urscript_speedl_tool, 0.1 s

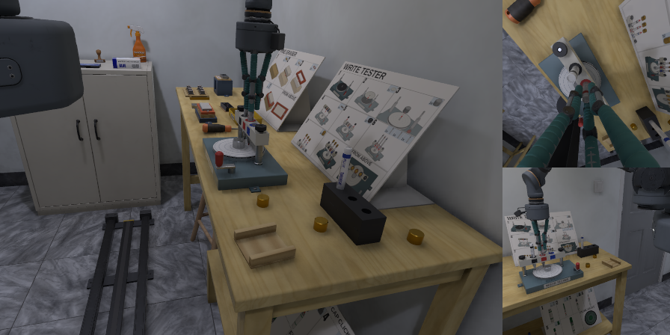R 12 191 806, -1 100 0, 90 1 44, 15. Base. Camera 348, 2 42 91, 100 -6 0

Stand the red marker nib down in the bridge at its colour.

speedl(in_tool([0.000, 0.000, 0.000, 0.00, 0.00, 0.00]), a=5)
rq_move(201)
set_base([0.000, 0.000, 0.00])
